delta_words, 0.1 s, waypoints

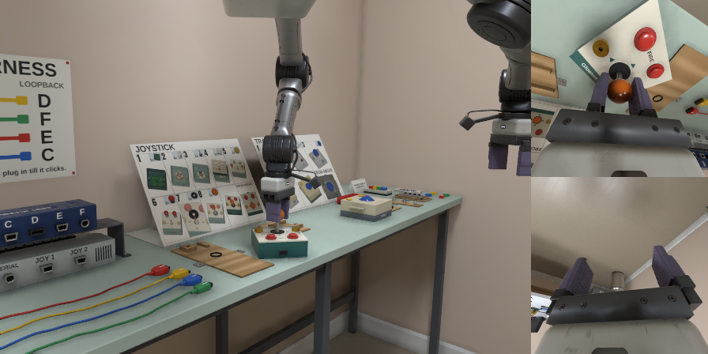R 538 115 939, 0 100 0, -5 0 100, 94. L 35 270 1107, 0 100 0, -50 0 -86, 33. Base. Camera 362, 0 15 99, 100 -1 0

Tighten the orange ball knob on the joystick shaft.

R right 0 L down 1 tipaway 0 open 9 B500500500
